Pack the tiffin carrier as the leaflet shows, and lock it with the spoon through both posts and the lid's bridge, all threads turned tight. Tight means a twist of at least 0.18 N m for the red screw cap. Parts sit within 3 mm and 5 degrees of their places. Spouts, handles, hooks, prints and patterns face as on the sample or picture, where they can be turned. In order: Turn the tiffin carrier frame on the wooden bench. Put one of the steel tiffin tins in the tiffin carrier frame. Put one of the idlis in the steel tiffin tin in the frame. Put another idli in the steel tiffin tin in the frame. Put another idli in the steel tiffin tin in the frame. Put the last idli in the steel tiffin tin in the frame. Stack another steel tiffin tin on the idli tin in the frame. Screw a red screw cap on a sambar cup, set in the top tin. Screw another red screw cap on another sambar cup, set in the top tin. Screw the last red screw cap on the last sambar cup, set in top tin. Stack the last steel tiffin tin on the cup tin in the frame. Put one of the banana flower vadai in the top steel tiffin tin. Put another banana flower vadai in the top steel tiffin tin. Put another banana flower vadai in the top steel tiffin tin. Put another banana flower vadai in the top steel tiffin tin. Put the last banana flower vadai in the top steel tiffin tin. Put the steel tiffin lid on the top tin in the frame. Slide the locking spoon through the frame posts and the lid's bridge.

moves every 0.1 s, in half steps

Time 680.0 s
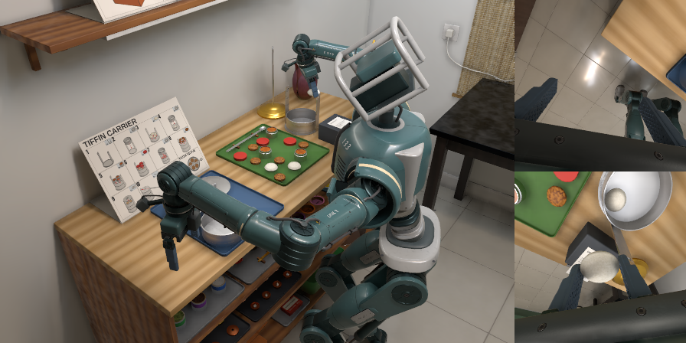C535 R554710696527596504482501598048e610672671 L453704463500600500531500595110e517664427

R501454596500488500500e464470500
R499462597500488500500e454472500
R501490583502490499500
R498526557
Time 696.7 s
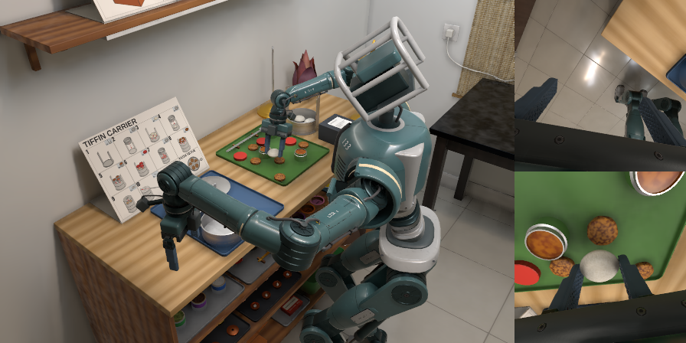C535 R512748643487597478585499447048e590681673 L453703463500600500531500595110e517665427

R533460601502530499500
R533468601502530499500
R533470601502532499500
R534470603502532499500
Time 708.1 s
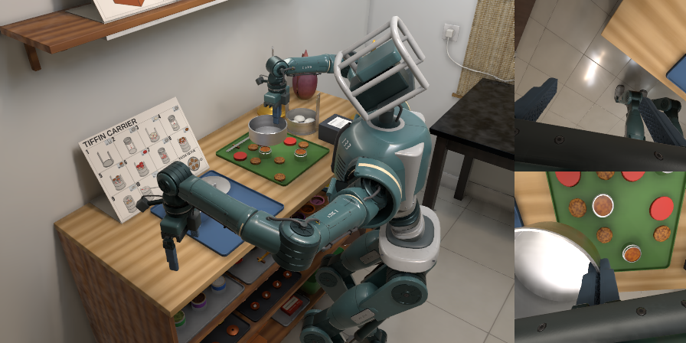C535 R516715645500600500551500586003e583671671 L453704463500600500531500595110e516664427

R542484597e566508510
R542482597500502500500
R545482597
R545484597
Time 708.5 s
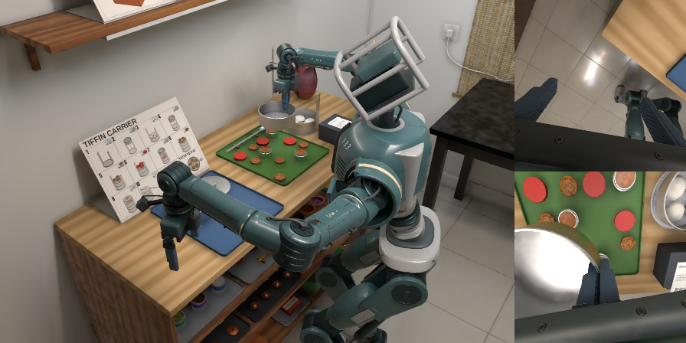C535 R525712666501600500552500585003e596674672 L453703463500600500531500595110e516665427

R543484598
R542484597
R544484595
R544482595
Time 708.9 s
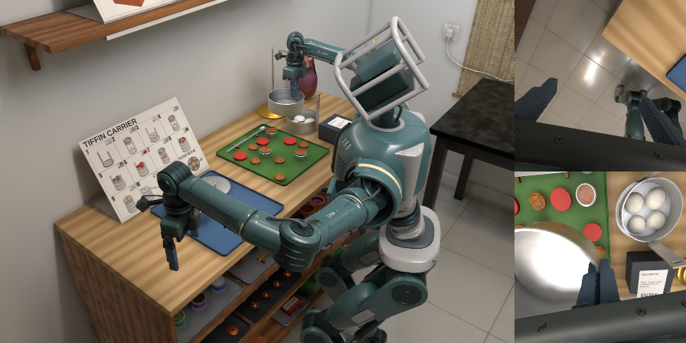C535 R535708687501600500552500585003e603676672 L453703463500600500531500595110e516665427

R542484597
R542484597
R543486598
R543486598e492486499
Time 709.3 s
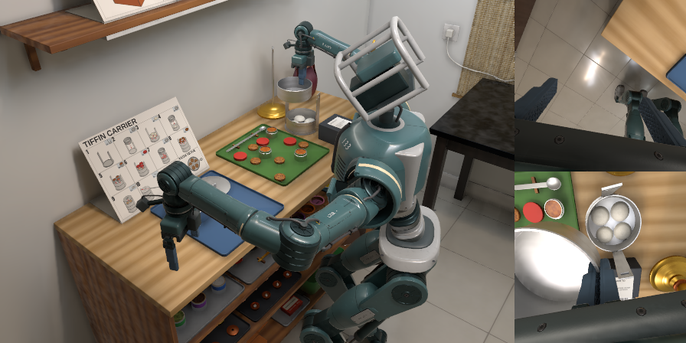C535 R544705708501600499552500585003e604676672 L453703463500600500531500595110e516665427

R543488598
R542492597
R532502581
R521512557
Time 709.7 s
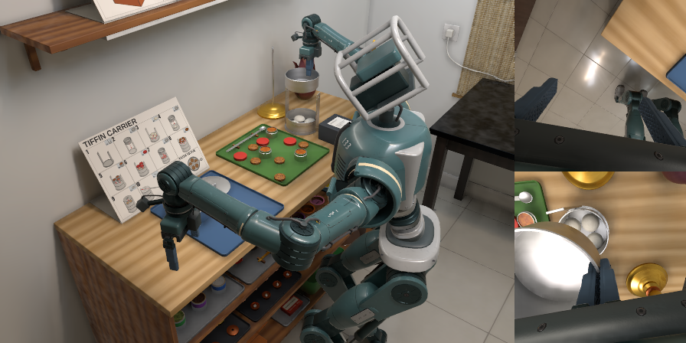C535 R553705727500600499552500585003e599673672 L453704463500600500531500595110e517664426

R512514531
R503506513
R500500503
hold
hold
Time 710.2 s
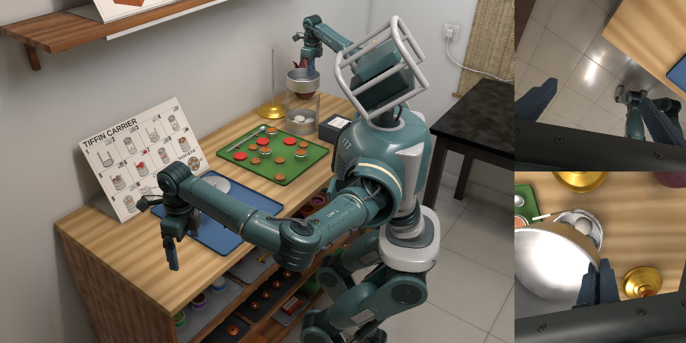C535 R554706729501600500552499585003e597673672 L453704463500600500531500595110e517664426

R499522498498502501500
R499546498
R501566502
R500570500
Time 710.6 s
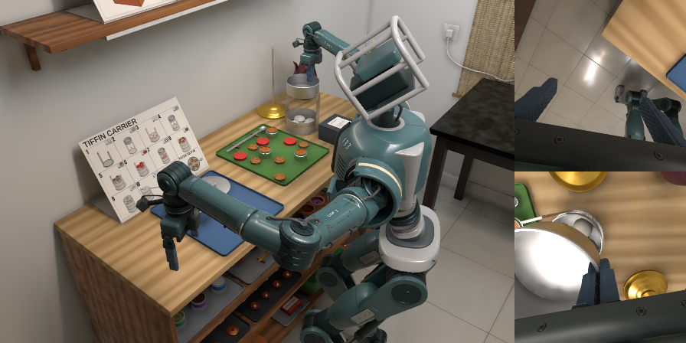C535 R554713729501600500553500585003e599676673 L453703463500600500531500595110e517664427

R500574500
R500576500
R500576500
R500568500
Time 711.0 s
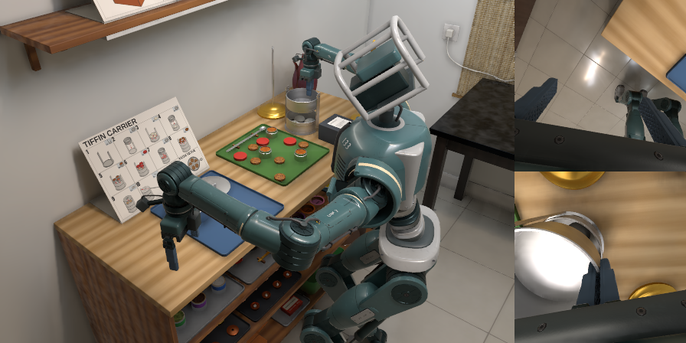C535 R554732730501600500553500585003e602680673 L453703463500600500531500595110e517664427

R499550498
R500534497
R502522499
R500518500500500500513
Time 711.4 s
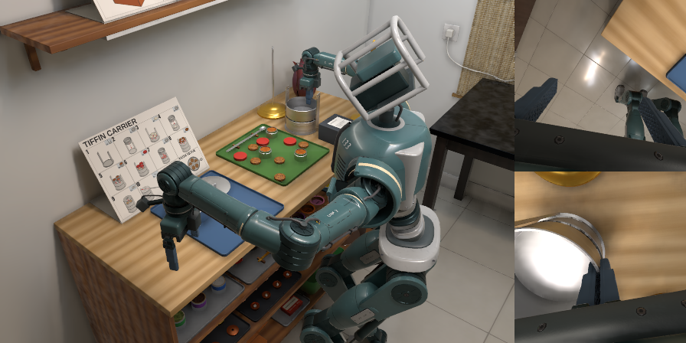C535 R554740729500600500553500585003e602682673 L453703463500600500531500595110e517664427

R500512500
hold
hold
hold
hold
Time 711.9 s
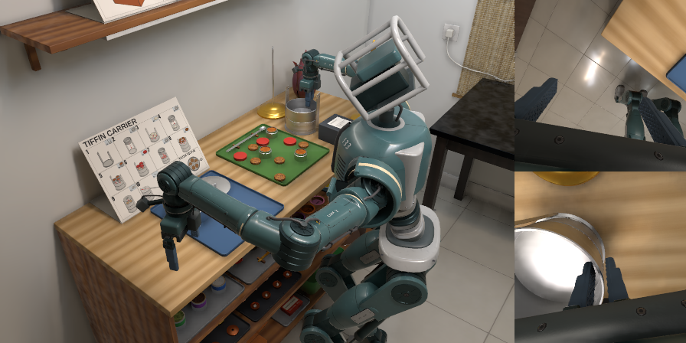C535 R554742729501600500553500585016e602682673 L453703463500600500531500595110e517664427

R500476500 L509500521506506498460
R499448498500498500500 L520502545515514496460
R495422486500490500500 L534502573524524494463
R490412470500478500540 L544502595529530495500
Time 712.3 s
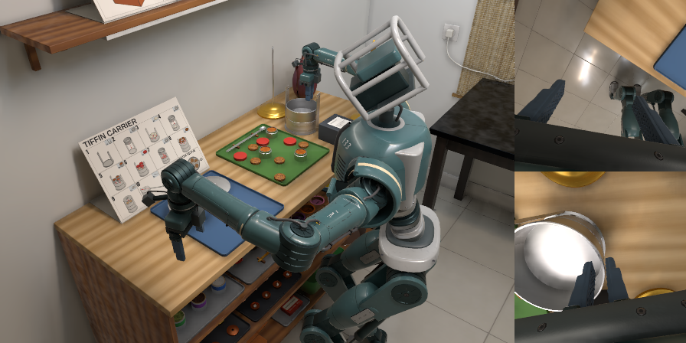C535 R553732728500600500550500586016e603681673 L457704472503600510540490591087e516665426

R480430445500460500540 L550500608535534496500
R468460423499444498540 L551500612538534496500e500504500
R464492411499436498540e523500497 L551500612540534499500e497504502
R461514411500432500536 L550498613540532502500e494508502
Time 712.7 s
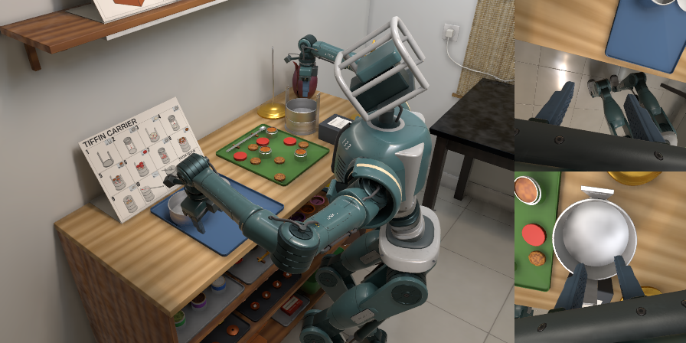C535 R547723714501600500515500599043e608680672 L468704495510594534561468573068e516666427

R457526415500432500500 L551498612539532505500e492508503
R450532420499432498500 L550498610539532505500e487504510
R439532428497432500500 L549496612541530507500
R434530437497432500500 L550496613543528510500
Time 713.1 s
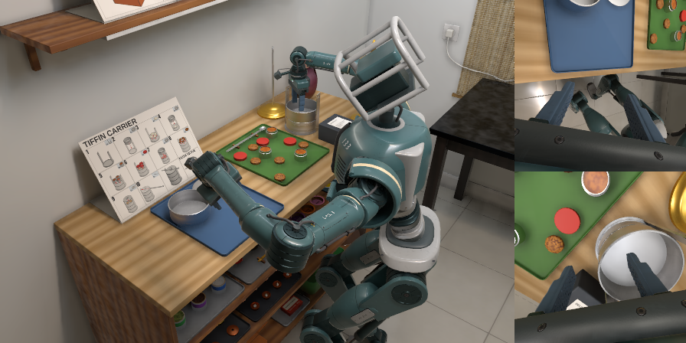C535 R537728696501600500465500594070e607680672 L478703519517581556576453545068e513668429

R427530448498432501500 L550496610543526513500
R417530455498430501500 L551496612544526514500
R408530463500432500500e418490498 L551494612544524514500e469510529
R408532470500434500500e411490493 L549494609543522517500e466512534
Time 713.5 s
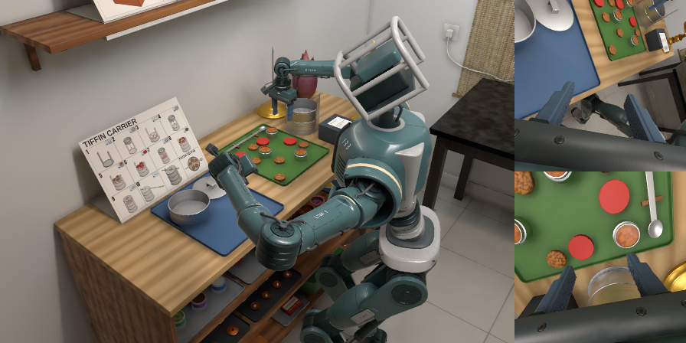C535 R519735687501600500424501565070e592679673 L489702543522563574586452515068e507670433

R411534473500436500500 L550494608545520518500e460520543
R419538477500442500500 L552494609545518518500
R442538484501460502500 L550494610546516520500
R467534490500476503500 L549492609547514522500
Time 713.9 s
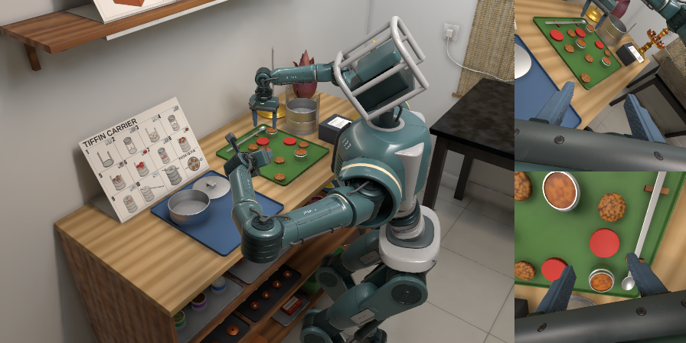C535 R504741682501600501405501531070e576679670 L498701563526544586592462492068e498676444

R488522497 L550492608547510522500
L550492608546508523500
R500500500500500500500 L548492602544506524500
L545492594543504523500
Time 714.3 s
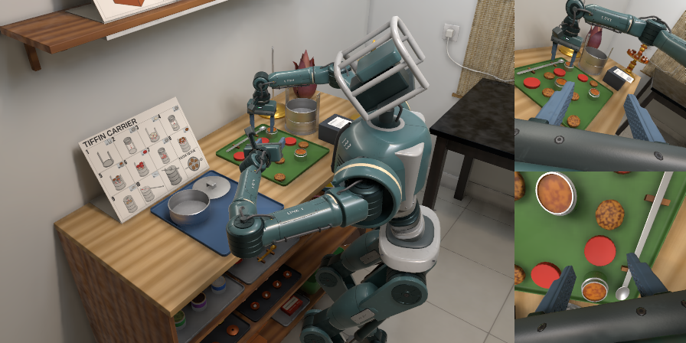C535 R501745681500600500403500525070e574681669 L510700588528515595596486474068e489690461

L536494576535502516500
L523496553524500512500
L511498527
hold
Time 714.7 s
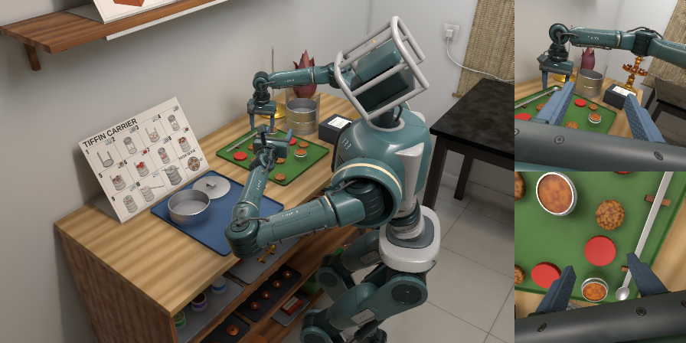C535 R501745681501600500403500524070e574681669 L515699600528500596596500472068e488702473

hold
hold
hold
R501518502
R501536502
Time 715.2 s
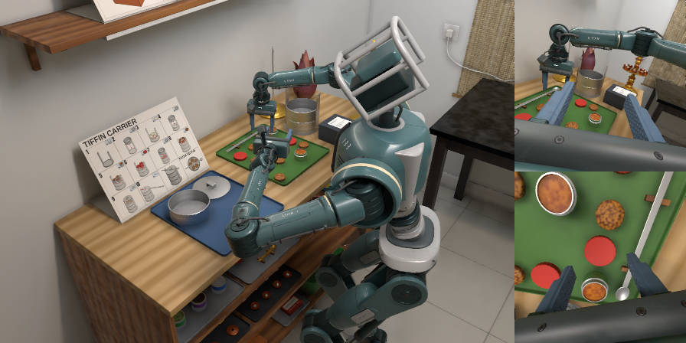C535 R501746681500600500403500525070e574681669 L515699600528501596596500472068e488702473

R500552500
R500554500
R500542500
R500528500
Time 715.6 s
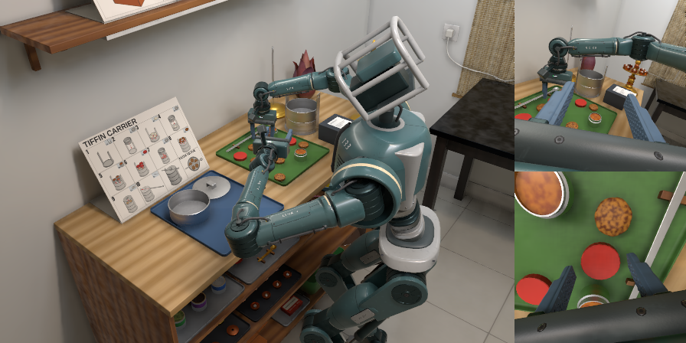C535 R501757682501600500403501525070e573685669 L515699600528501596596500472068e488702473

R500520500
R500516500500500500460
R500508500500500500460
R500502500500500500460
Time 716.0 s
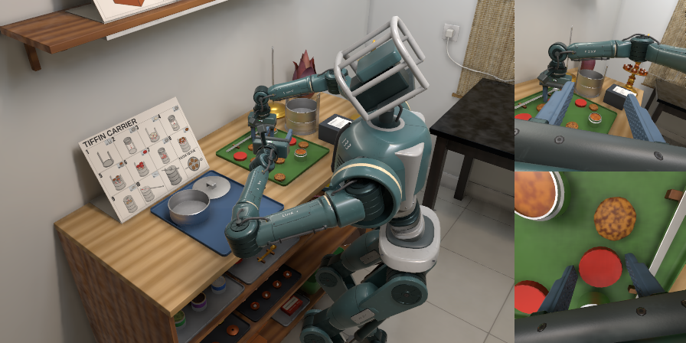C535 R501760681501600500403501524061e572686669 L515699600528501596596500472068e488702473

R500500500500500500460
R500500500500500500460
R500500500500500500490
R500498500500500500490
R499484496500494500490
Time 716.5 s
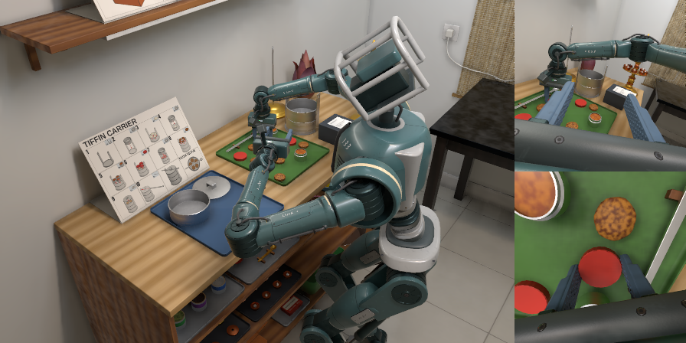C535 R501760681501600500403501524053e572686669 L515699600528501596596500472068e488702473

R499468488500486500500
R499460476500468500500
R499460463500452500500
R498464458500444500500
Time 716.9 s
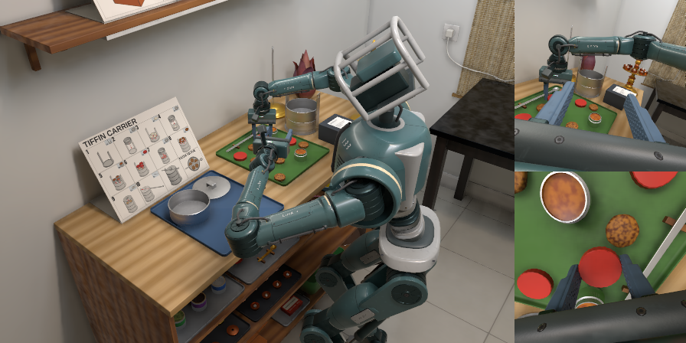C535 R501753677500600501400500502053e574683669 L515699600528501596596500472068e488702473

R499468456500440500500
R497470454500438500500
R499472456499440498500
R499474456499440498500e496486498
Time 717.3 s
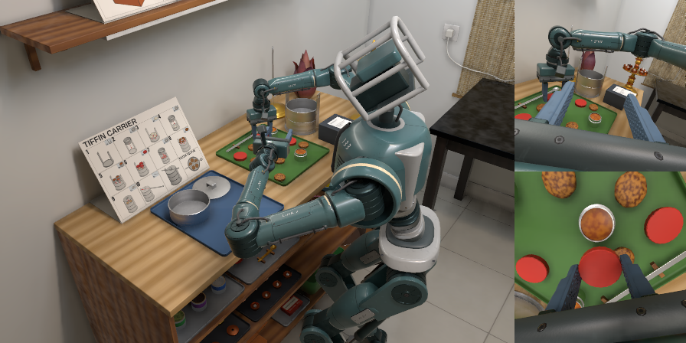C535 R501746667500600501409501459053e574681669 L515699600528501596596500472068e488702473

R498476458500444500500e496484498
R499482466500456500500
R500488477499470498500
R499494488
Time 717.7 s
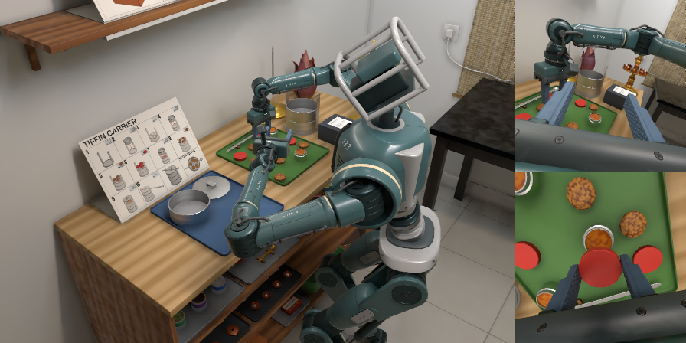C535 R500742660501600501428501431053e574679669 L515699600528501596596500472068e488702473

R499498496500496500500
R500500500
hold
hold
hold
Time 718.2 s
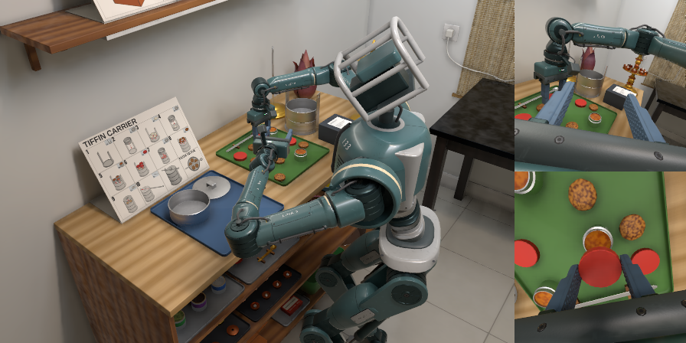C535 R500742659501600501429501430053e573679669 L515699600528501596596500472068e488702473

R507516492
R515532486
R516542485
R513542487
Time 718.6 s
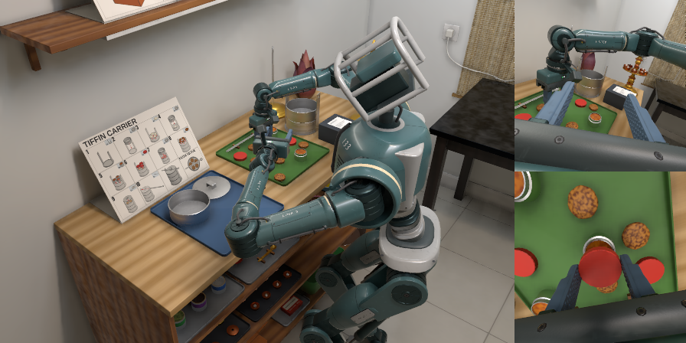C535 R503747657501600501429501430053e575681669 L515699600528501596596500472068e488702473

R507534492
R503524498
R498516501
R498512501500504500500
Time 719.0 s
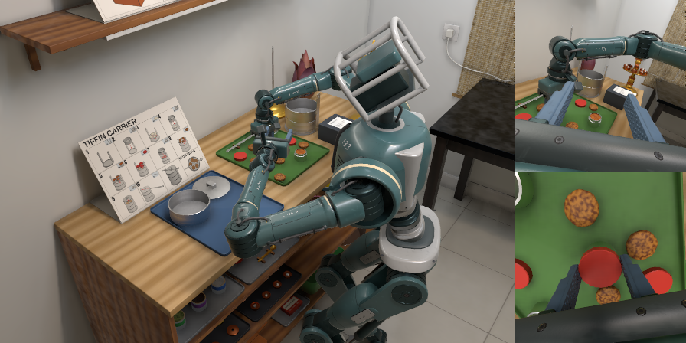C535 R503753656501600501429501430053e575683670 L515699600528501596596500472068e488702473

R500508500500524500500
R500508500500548500500
R500508500500574500500
R500508500500596500500e501500502
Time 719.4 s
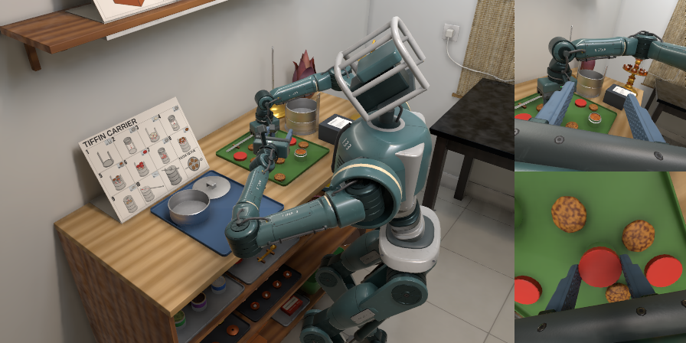C535 R503753656501600501414501449053e575683670 L516699600528501596596500472068e488702473

R500508500500606500500e501498502
R500508500500608500500e500498500
R500508500500608500500
R500508500500606500500
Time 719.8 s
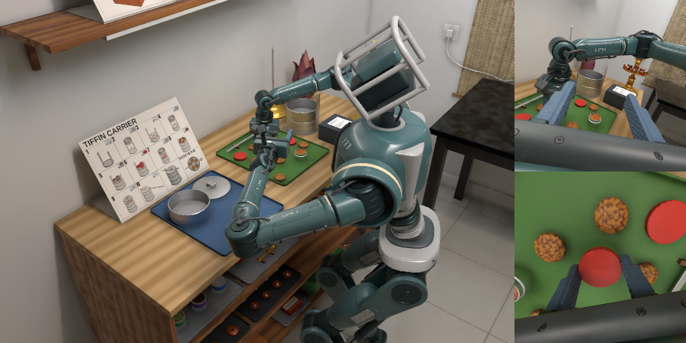C535 R503753656501600501405500531053e575683669 L516699600528501596596500472068e488702473

R500508500500608500500
R500508500500608500500
R500508500500606500500e501500502
R500508500500608500500e501498502
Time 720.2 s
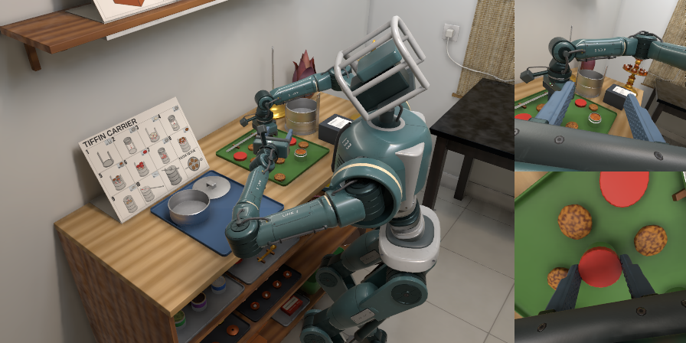C535 R503753656501600500454500589053e575683670 L516699600528501596596500472068e488702473

R500508500500608500500e500498500
R500508500500606500500e501500502
R500508500500608500500
R500508500500606500500
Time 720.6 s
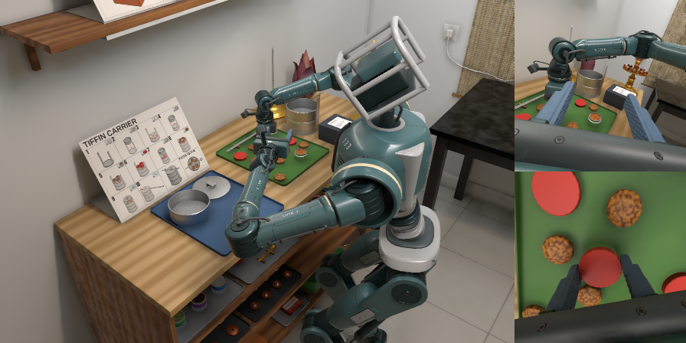C535 R503753656500600500530500595053e575683670 L516699600528501596596500472068e488702473

R502508499500606500500
R502508499500608500500e498500501
R500508500500608500500e498498501
R500508500500606500500e497500500
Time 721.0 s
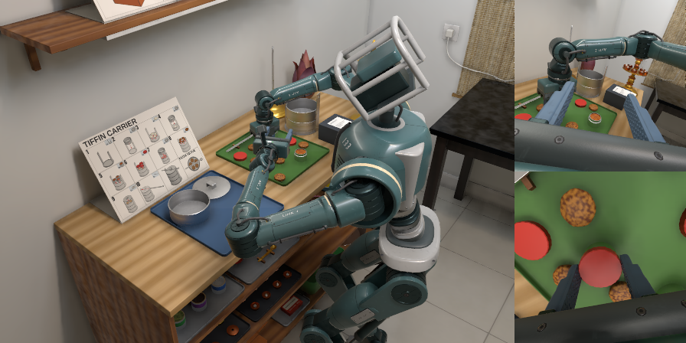C535 R503754656500600501583499555053e575683670 L515699600528501596596500472068e488702473

R500508500500608500500e497502500
R500508500500608500500e500502500
R502508499500608500500e500502500
R502508499500602500500e500502500
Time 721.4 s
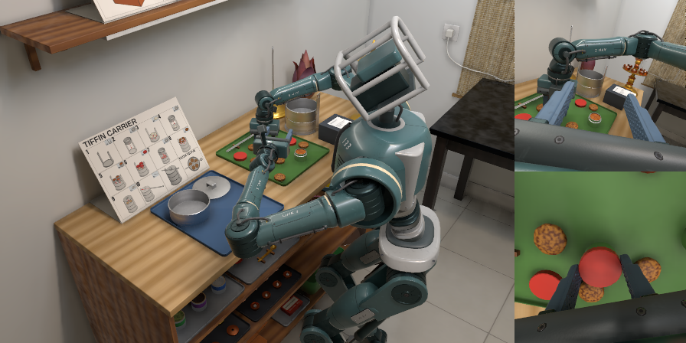C535 R503754656500600501598500480053e575683670 L516699600528501596596500472068e488702473

R500508500499586498500e498502501
R500508500499566498500e497502500
R500508500500538500500
hold
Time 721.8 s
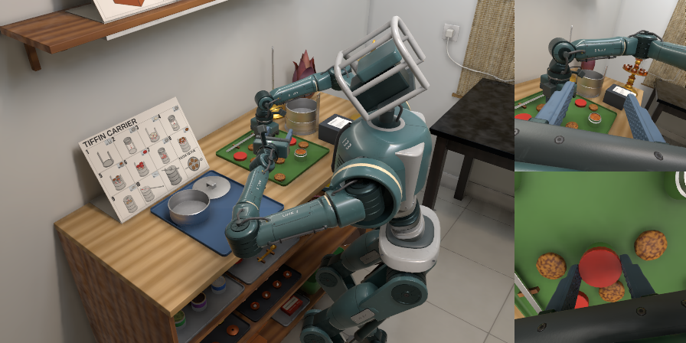C535 R503754656500600501571500430053e575683669 L516699600528501596596500472068e488702473

hold
R503486498500494500500
R506464495500486500500
R513438490500466500500
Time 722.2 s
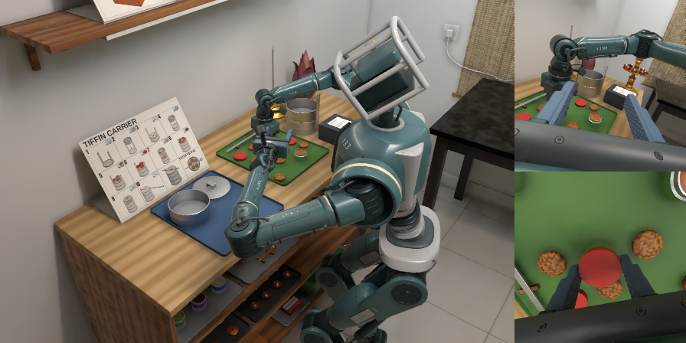C535 R504751656500600501574500433053e576682670 L515699600528501596596500472068e488702473

R521428484500448500500
R525428480500436500500
R527432479499432498500
R525436480499432498500
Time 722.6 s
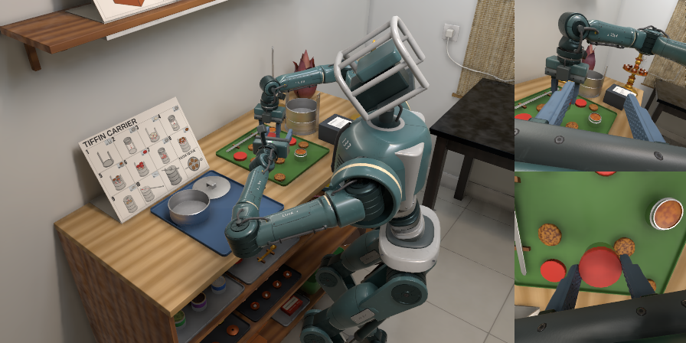C535 R508737652500600501594500465053e581678671 L515699600528501596596500472068e488702473

R525442480500432500500e516478501
R525444480500432500500
R527442479500432500500
R527442479499432498500
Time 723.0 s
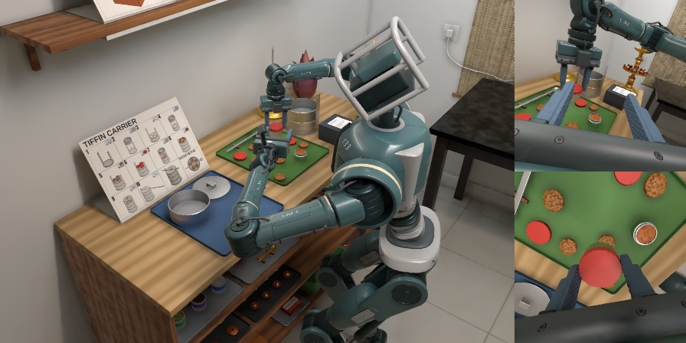C535 R514723648500600500598500521053e585674671 L515699600528501596596500472068e488702473

R527442479499432498500 L501500504
R524444479500432500500 L506500518
R524444479500432500500 L512500539
R527444479500430500500 L519500561
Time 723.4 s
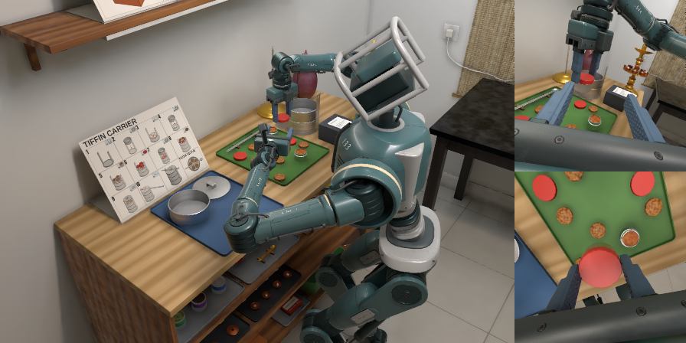C535 R520710643500600500575500566053e587672671 L517699604528501596596500472068e487700478

R527444479500432500500 L524500577
R525444480500434500500e506480498 L527500588
R524446482500436500500 L527500588
R519458485499448498500 L524500577
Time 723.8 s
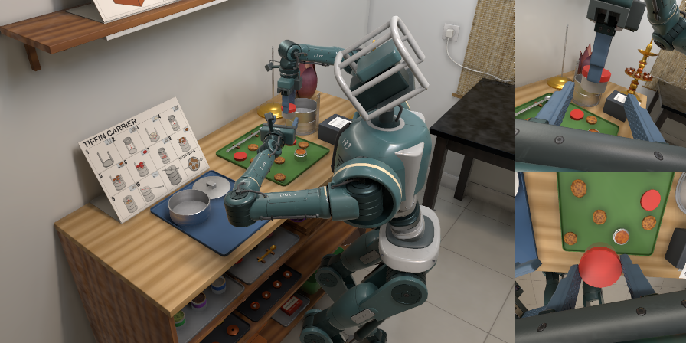C535 R525698639500600500534500594053e588668671 L522699622528501596596500472068e487695497

R513472490499464498500 L520502568
R506486495500482500500 L517500561
L517500555
L514500547
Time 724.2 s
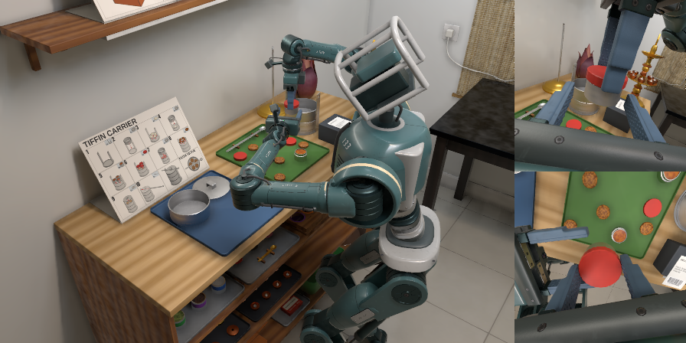C535 R527695637500600500518500598053e588667671 L526699635528501596596500472068e490694511

L511500537
L506500521
hold
hold
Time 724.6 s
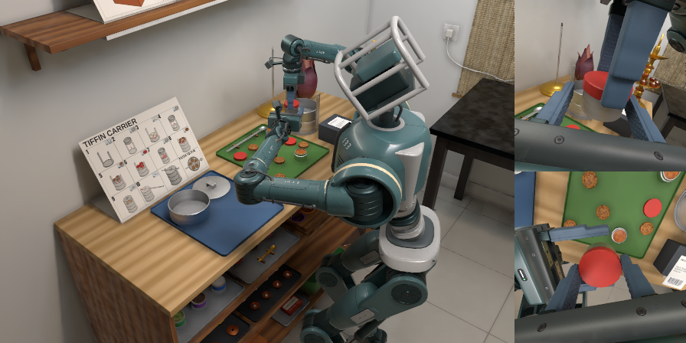C535 R527695637500600500518500598053e588667671 L528699641528501596596500472068e492694516

L500500500
L500500500502500499490
L503500500
L504500499
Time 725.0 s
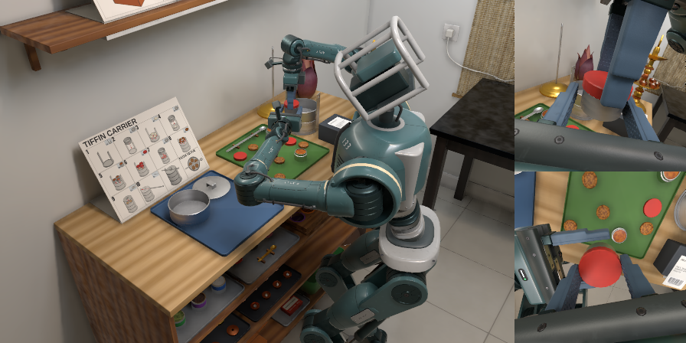C535 R527695637500600500518500598053e588667671 L528699641528500596596500472058e492695516

hold
R500498500 L502500499
hold
L500500500500500500460
L500500500500500500460
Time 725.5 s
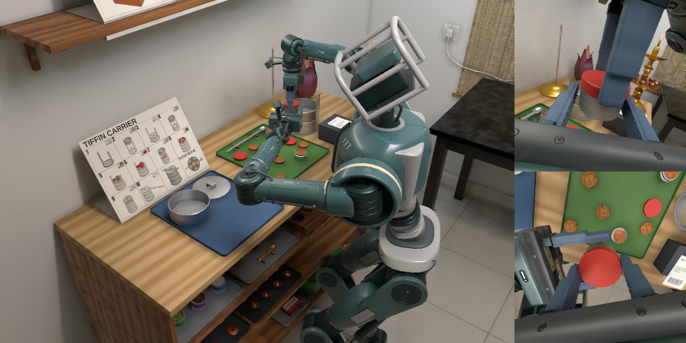C535 R527695637500600500518500598053e588667671 L528699641528500596596500472058e492695516

L500500500500500500460
L500500500500500500460
L500500500498500501490
L500500500500500500490
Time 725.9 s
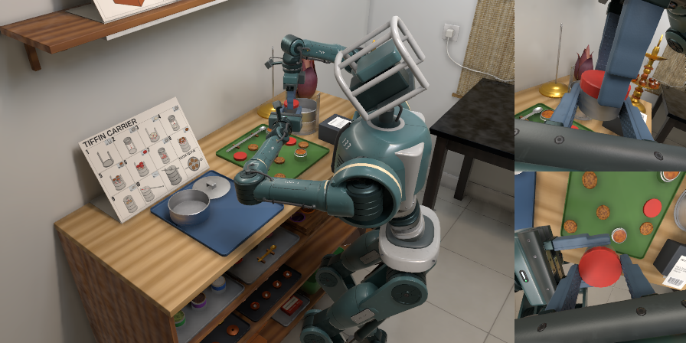C535 R527695637500600500518500598053e588667671 L528699641528500596596500472049e492694516

R500500500500512500500 L500500500500500500490
R500500500500532500500
R500500500500556500500
R500500500499578498500
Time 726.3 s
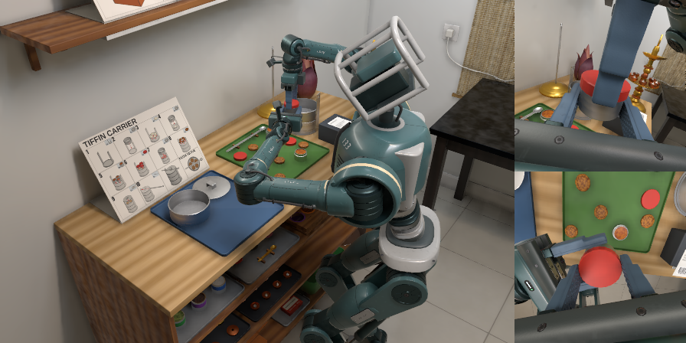C535 R527695637500600500539500592053e588667671 L528699641528500596596500472049e492694516

R500500500499592498500
R500500500500594500500e503490498
R502500499500594500500
R502500499500596500500
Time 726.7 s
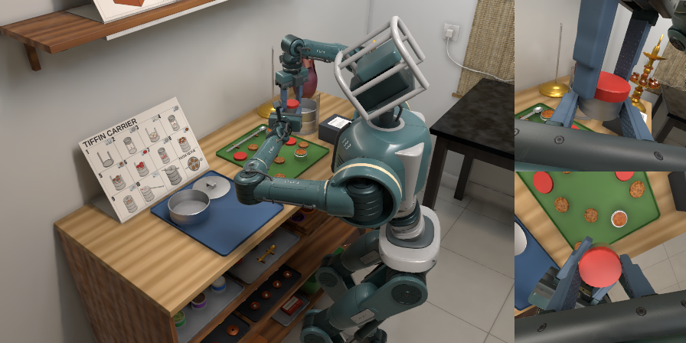C535 R527695637500600500584500554053e589666671 L528699641528500596596500472049e492694516

R500500500499596498500
R500500500499596498500 L500500500
R500500500499596498500e503490498
R500500500500598500500
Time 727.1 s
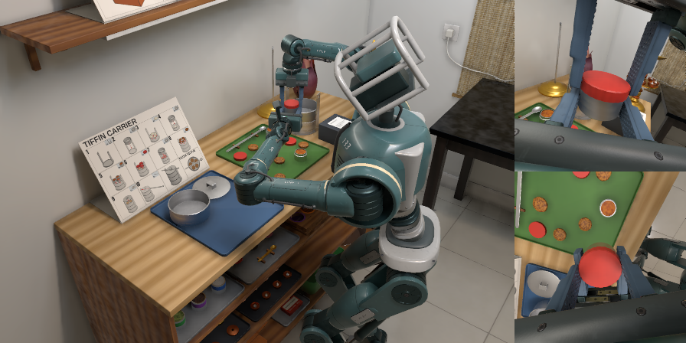C535 R527695637500600499599500488053e589665670 L528699640529501596596499471049e492695516

R499498498500588500500
R497500502502576499500
R498500504503554500500
hold
